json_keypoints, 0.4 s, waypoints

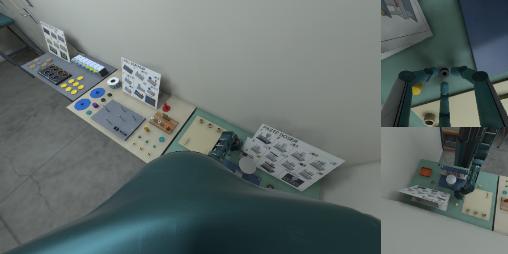R 367 -329 17, 0 -1 -100, 3 100 -1, 31, tips 0 -24 152, 20 12 152, -20 12 152. Base. Camera 95 -8 902, 49 -6 -87, -12 -99 0
{"arm": {"points": [366.6, -328.4, 137.0, 366.1, -354.5, 17.1, 367.5, -303.5, 16.9], "thumb": [0.0, -24.4, 152.0], "index": [20.3, 11.7, 151.8], "middle": [-20.4, 11.8, 151.6]}, "base": [0.0, 0.0, 0.000]}

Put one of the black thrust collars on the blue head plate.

{"arm": {"points": [366.3, -328.3, 130.2, 365.9, -352.0, 10.3, 367.1, -305.9, 10.1], "thumb": [0.0, -22.3, 151.0], "index": [17.1, 9.9, 150.9], "middle": [-17.8, 10.0, 150.7]}}
